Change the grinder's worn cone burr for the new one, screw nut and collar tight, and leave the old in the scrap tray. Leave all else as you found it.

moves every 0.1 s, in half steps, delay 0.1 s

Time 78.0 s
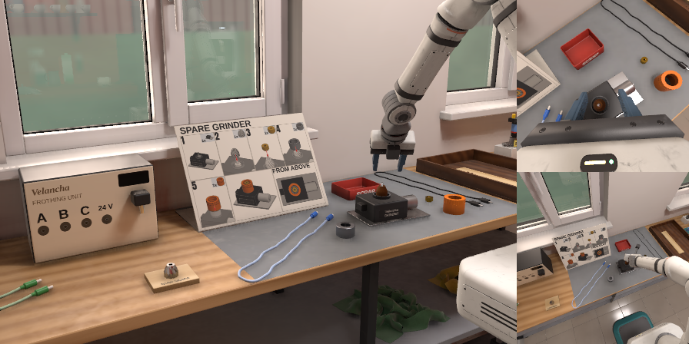C516 R587600599504580559600500492057e615482512

R488518493506494499500
R497512498
hold
R500500500
hold
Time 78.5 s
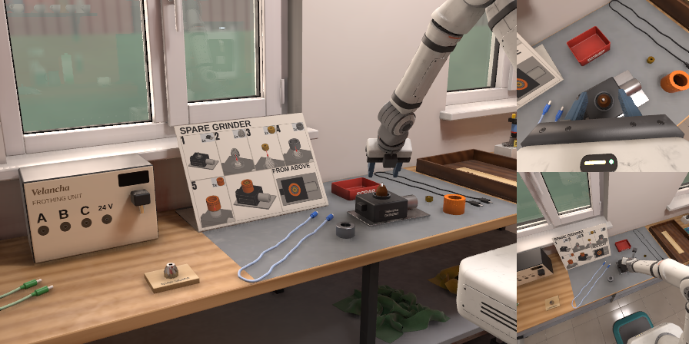C516 R586602598503579561600500495057e613483513

hold
hold
R500502500
R500508500
R500516500
R500522500
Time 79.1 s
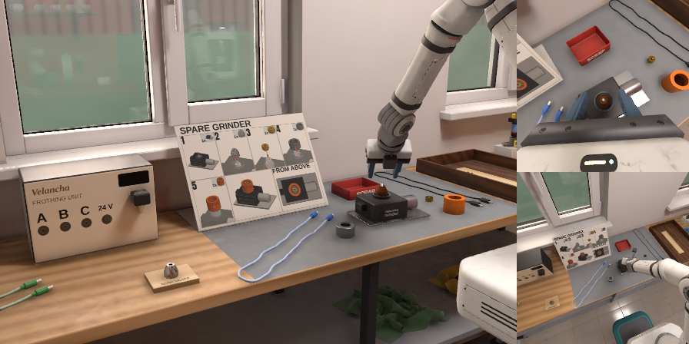C516 R586603598503579561600500495057e613483513

R502530501
R500536503
R499534502
R500530500
R500520500
